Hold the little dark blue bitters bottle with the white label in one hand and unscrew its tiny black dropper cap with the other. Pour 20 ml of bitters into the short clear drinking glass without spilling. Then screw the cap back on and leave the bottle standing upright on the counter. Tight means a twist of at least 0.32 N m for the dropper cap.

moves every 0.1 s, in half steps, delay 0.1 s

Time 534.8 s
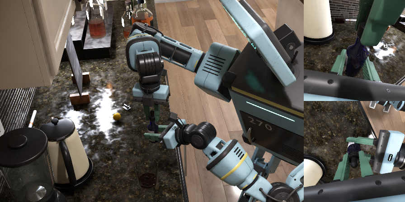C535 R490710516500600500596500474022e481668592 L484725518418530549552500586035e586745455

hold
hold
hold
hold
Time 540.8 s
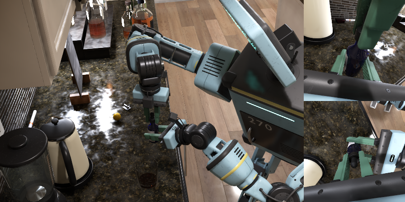C535 R490711516499600500596501474022e480670591 L484725518418531549552500586035e586746455

R500514500
hold
hold
hold
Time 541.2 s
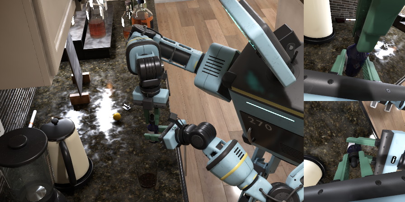C535 R490713516499600500596501474022e480670591 L484725518418531549552500586035e586746455

R502502500500544500500
R502502500500590500500
R502504498498608500500
R502504498498610500500e504492501
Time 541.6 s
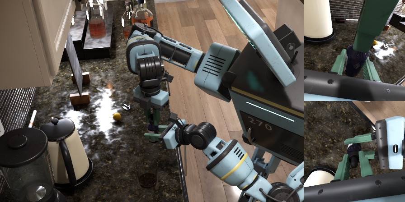C535 R490713516499600501578501437022e480669591 L484725518418530549552500586035e586746455

R502504498498610500500
R502504498498610500500
R503502496498612502500
R503502496498612502500e504490501
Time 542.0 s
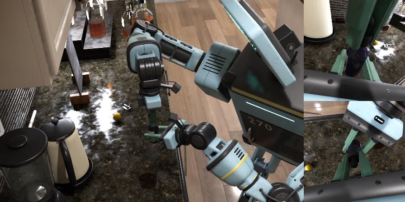C535 R490713516499600501509501400022e482666592 L484725518418530549552501586035e586746455

R503504496496610501500
R501504496496612501500
R501504496496612501500
R501504496496610501500e506490501
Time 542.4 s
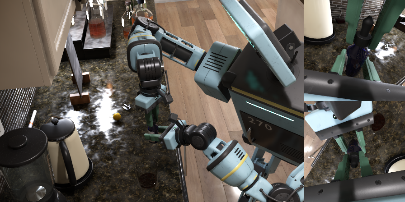C535 R490713515500600501427501432022e484662592 L484725518418530549551501586035e586746455

R501504496498610502500
R498504498498610502500
R498502498497612504500
R498502498497612504500e510484501
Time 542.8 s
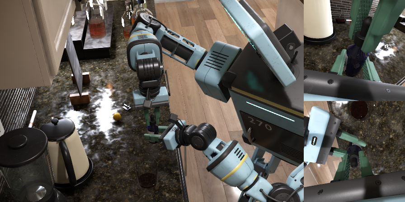C535 R490713515500600501400500506022e485659592 L484725518418530549551500586035e586746455

R498504498497612504500
R496504497497612504500
R496502499497612504500e512480500
R498502500499610504500
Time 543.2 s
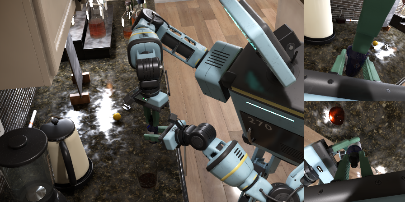C535 R490714515501600500428500570022e487656592 L484725518418530549551500586035e586746455

R498504500499610504500
R498504500499612504500
R498502500499612504500e519474497
R498502502500604502500
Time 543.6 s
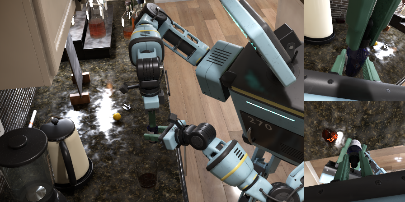C535 R490714515500600500510500600022e491650592 L484725518418530550552500585035e586746455

R496504501500568502500
R496502499500530502500
hold
hold
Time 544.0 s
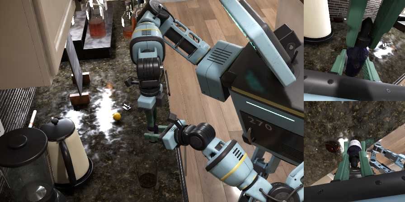C535 R490714516500600500536500593022e493648592 L484725518420531551554499584035e586745454

R496502499500508502500
hold
hold
hold
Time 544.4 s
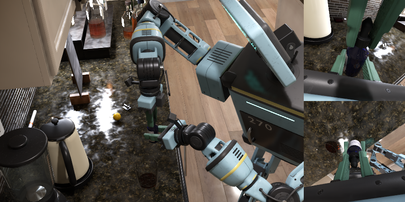C535 R490714516500600500536500593022e493648592 L484725518420531551554500584035e586745454

hold
hold
L500498500500494502537
hold
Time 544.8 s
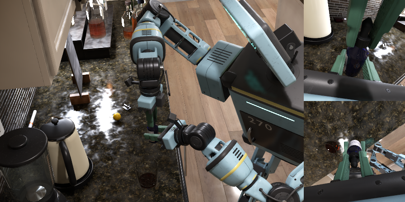C535 R490714516500600500536500593022e493648592 L484725518420531551554500584035e586745454

hold
hold
hold
hold
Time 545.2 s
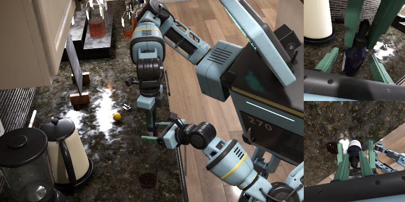C535 R489714515499600500539500592022e493648592 L484725518418530549552500586072e586746455

L504500499
L524492485
R500500502 L549480469498500498500
R486508514 L565470457495500493500
